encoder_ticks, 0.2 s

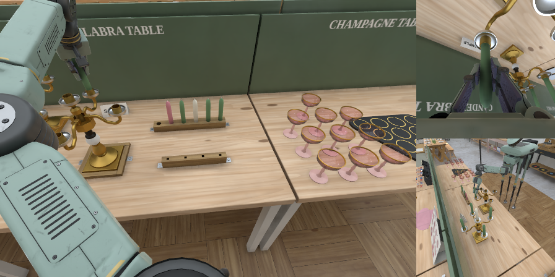R joints -36 110 85 49 96 81 147, 978 153 1062, 48 19 -86, -32 95 2, 20. Torso joints 621. Base. Camera 231 -30 1354, 67 -26 -70, -36 -93 0
1643,3297,3018,2604,3140,2971,3722,20,621,0,0,2048

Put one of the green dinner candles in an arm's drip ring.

1642,3289,3021,2606,3141,2969,3721,0,620,0,0,2048
